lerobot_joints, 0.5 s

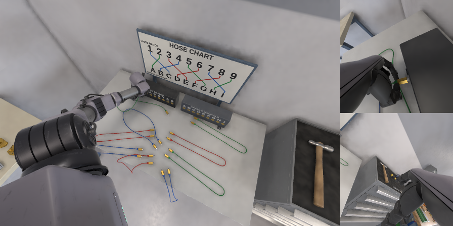R joints -25 15 140 0 -50 0, 406 -311 295, 48 -16 -86, 87 20 44, 96, tips 15 -12 123, 26 105 124, 5 106 125, -16 106 122, -40 102 103. L joints -6 45 66 34 -77 130, 274 672 41, 29 -18 -94, 75 -57 33, 0, tips 16 -35 108, 22 -55 110, 5 -45 62, -12 -43 56, -28 -41 50. Torso joints 601. Base. Head 62 62. Camera 190 57 896, 22 41 -88, 88 -47 0
{"right_j1.pos": -24.9, "right_j2.pos": 14.8, "right_j3.pos": 139.9, "right_j4.pos": -0.3, "right_j5.pos": -50.1, "right_j6.pos": -0.1, "right_grip.pos": 100, "right_thumb_x.pos": 15.1, "right_thumb_y.pos": -12.1, "right_thumb_z.pos": 123.0, "right_index_x.pos": 25.9, "right_index_y.pos": 105.5, "right_index_z.pos": 124.4, "right_middle_x.pos": 5.0, "right_middle_y.pos": 106.4, "right_middle_z.pos": 125.3, "right_ring_x.pos": -16.1, "right_ring_y.pos": 106.3, "right_ring_z.pos": 121.7, "right_little_x.pos": -39.7, "right_little_y.pos": 102.1, "right_little_z.pos": 103.1, "left_j1.pos": -6.3, "left_j2.pos": 45.3, "left_j3.pos": 66.2, "left_j4.pos": 34.3, "left_j5.pos": -76.9, "left_j6.pos": 130.3, "left_grip.pos": 0, "left_thumb_x.pos": 15.6, "left_thumb_y.pos": -34.9, "left_thumb_z.pos": 108.1, "left_index_x.pos": 21.6, "left_index_y.pos": -55.1, "left_index_z.pos": 109.5, "left_middle_x.pos": 5.0, "left_middle_y.pos": -44.8, "left_middle_z.pos": 62.4, "left_ring_x.pos": -11.8, "left_ring_y.pos": -42.6, "left_ring_z.pos": 55.7, "left_little_x.pos": -27.9, "left_little_y.pos": -40.6, "left_little_z.pos": 50.4, "t1.pos": 601.5, "forward.pos": 0.0, "left.pos": 0.0, "turn_left.pos": 0.0, "pan.pos": 61.8, "tilt.pos": 62.1}

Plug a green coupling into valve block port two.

{"right_j1.pos": -24.5, "right_j2.pos": 14.3, "right_j3.pos": 139.8, "right_j4.pos": -0.1, "right_j5.pos": -50.3, "right_j6.pos": -0.6, "right_grip.pos": 100, "right_thumb_x.pos": 15.0, "right_thumb_y.pos": -12.0, "right_thumb_z.pos": 123.1, "right_index_x.pos": 25.9, "right_index_y.pos": 105.4, "right_index_z.pos": 124.4, "right_middle_x.pos": 5.0, "right_middle_y.pos": 106.3, "right_middle_z.pos": 125.3, "right_ring_x.pos": -16.1, "right_ring_y.pos": 106.2, "right_ring_z.pos": 121.8, "right_little_x.pos": -39.7, "right_little_y.pos": 102.0, "right_little_z.pos": 103.2, "left_j1.pos": -0.6, "left_j2.pos": 44.2, "left_j3.pos": 60.5, "left_j4.pos": 32.0, "left_j5.pos": -76.9, "left_j6.pos": 126.8, "left_grip.pos": 0, "left_thumb_x.pos": 17.5, "left_thumb_y.pos": -43.0, "left_thumb_z.pos": 104.1, "left_index_x.pos": 20.6, "left_index_y.pos": -47.3, "left_index_z.pos": 104.5, "left_middle_x.pos": 5.0, "left_middle_y.pos": -44.9, "left_middle_z.pos": 62.8, "left_ring_x.pos": -11.7, "left_ring_y.pos": -42.6, "left_ring_z.pos": 55.6, "left_little_x.pos": -27.6, "left_little_y.pos": -40.7, "left_little_z.pos": 50.3, "t1.pos": 601.5, "forward.pos": -0.1, "left.pos": 0.0, "turn_left.pos": 0.0, "pan.pos": 61.7, "tilt.pos": 62.1}
